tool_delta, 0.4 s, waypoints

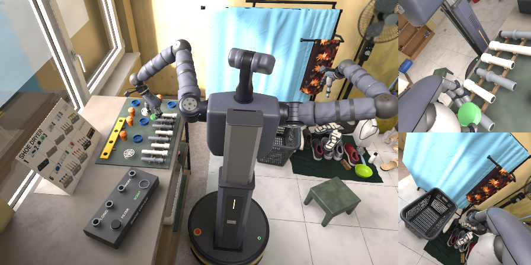R 670 851 1206, 0 100 0, 11 0 99, 96, tips 15 -12 123, 21 106 124, 4 106 125, -13 107 122, -28 104 102. L -275 999 1175, -2 100 1, -84 -2 54, 33, tips 15 -23 124, 24 -71 125, 6 -72 125, -10 -43 56, -22 -41 51. Base. Camera 1113, -1 70 72, 100 1 0

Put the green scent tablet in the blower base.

R500500500 L626417487500499495485t501481495i499510498m500510497r499500501l500500500 B500500500
